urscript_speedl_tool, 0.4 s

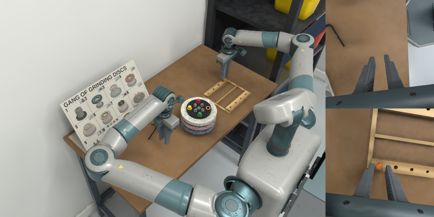R 320 1221 1375, 1 100 -1, -70 0 -71, 26. L -14 1129 868, 0 100 0, 72 0 -70, 22. Base. Camera 1275, -1 73 68, 100 2 0

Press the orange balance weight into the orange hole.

speedl(in_tool([0.000, -0.002, 0.000, -0.01, -0.01, 0.00]), a=5) # right
rq_move(202) # right
speedl(in_tool([0.000, 0.000, 0.000, 0.00, 0.00, 0.00]), a=5) # left
rq_move(212) # left
set_base([0.000, 0.000, 0.000])
